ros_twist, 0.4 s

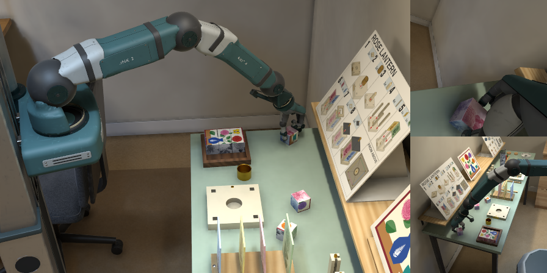R 741 117 28, -9 -15 -99, 94 33 -13, 23, tips 15 19 124, 15 71 125, 7 43 69. Base. Camera 107 -1202 1129, 20 77 -60, 96 -29 -4

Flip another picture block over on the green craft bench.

twist: {linear: {x: -0.007, y: -0.007, z: 0.000}, angular: {x: 0.57, y: 0.07, z: -1.07}}
gripper: {position: 0.008}
thumb: {thumb_x: 0.000, thumb_y: 0.000, thumb_z: 0.000}
index: {index_x: 0.000, index_y: 0.000, index_z: 0.000}
middle: {middle_x: 0.000, middle_y: 0.000, middle_z: 0.000}
cmd_vel: {linear: {x: 0.000, y: 0.000}, angular: {z: 0.000}}
